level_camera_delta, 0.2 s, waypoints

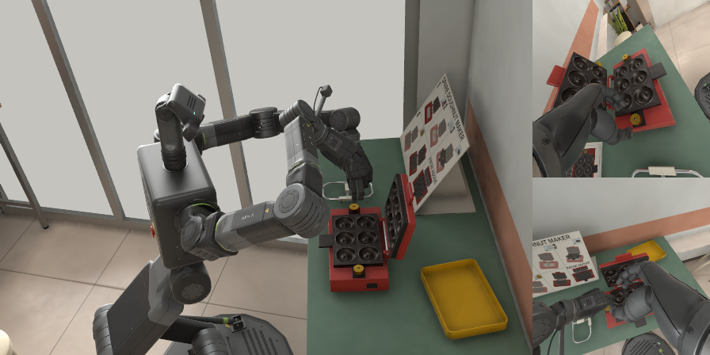R 95 1023 1343, 17 80 58, 78 25 -57, 42, tips 15 18 124, 24 75 125, 6 75 125, -10 40 66, -21 39 60. L 114 1232 1424, 0 100 0, -20 0 98, 42, tips 15 -18 124, 24 -76 125, 6 -75 125, -10 -40 66, -22 -39 59. Base. Camera 1372, -8 62 78, 99 12 0

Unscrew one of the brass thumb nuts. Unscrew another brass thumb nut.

R513556462483508506501t500500500i500500500m500500500r500500500l500499500 L500500500500500500499t500500500i500500500m500500500r500500500l500500500 B500500500
